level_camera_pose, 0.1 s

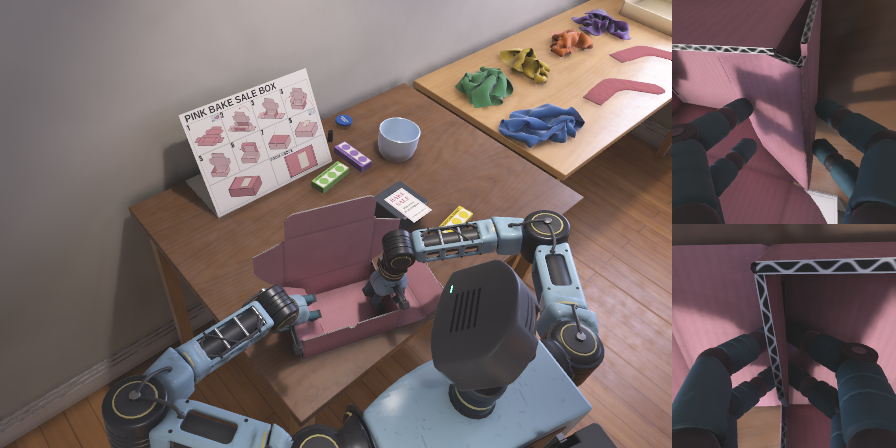R 188 1074 742, -3 100 8, -93 0 -37, 0, tips 18 -7 131, 19 7 130, -19 7 127, -19 -7 127. L -22 1024 659, 16 86 49, -93 30 -23, 46, tips 19 31 131, 19 -31 131, -19 -31 131, -19 32 131. Base. Camera 1093, 5 73 68, 100 -7 0
R547769436497600508407500463000t500500500i500500500m500500500r500500500 L494756415516586549407530477046t500500500i500500500m500500500r500500500 B500500500

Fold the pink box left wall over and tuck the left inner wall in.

R547770436497600509407500463000t500502500i500489495m500489494r500511495 L495756416506584554406523476045i500501501r500499500
